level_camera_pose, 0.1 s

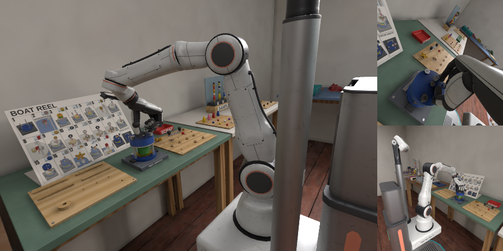R -210 310 872, 1 100 0, 55 0 84, 8, tips 27 46 154, 25 89 156, 9 62 105, -14 57 93, -30 56 84. Base. Camera 426, -2 30 95, 100 8 0
R448577468501600500555500584008t500500500i500500500m500500500r500500500l500500500 B500500500

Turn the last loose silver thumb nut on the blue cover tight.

R449577464500600500555500584010t498499501
